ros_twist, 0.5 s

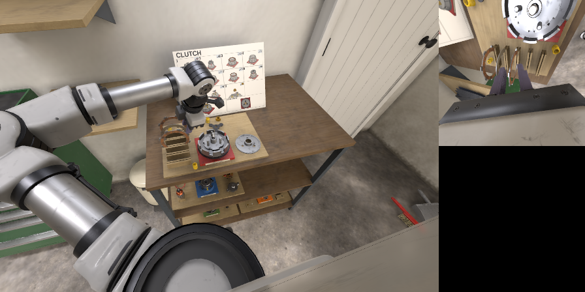R 705 -43 148, 29 21 -93, -93 -17 -33, 24. Camera 243 -22 582, 61 -18 -77, -29 -96 0

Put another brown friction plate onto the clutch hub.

twist: {linear: {x: 0.031, y: 0.097, z: 0.009}, angular: {x: -0.33, y: 0.57, z: -0.42}}
gripper: {position: 0.024}
